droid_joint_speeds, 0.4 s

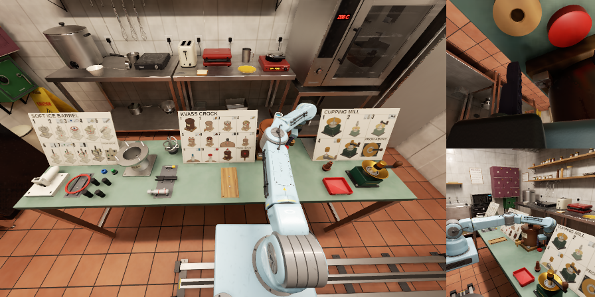R joints -1 88 -84 53 56 113 18, 709 -227 59, 5 17 -98, -96 28 0, 69. Torso joints 537. Base. Head 0 49. Camera 18 185 722, 66 0 -75, 0 -100 0

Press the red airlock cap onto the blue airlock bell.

[-0.15, 0.02, -0.07, 0.43, 0.08, 0.02, 0.00, 0.05, 0.004, 0.000, 0.000, 0.000, 0.00, 0.00]
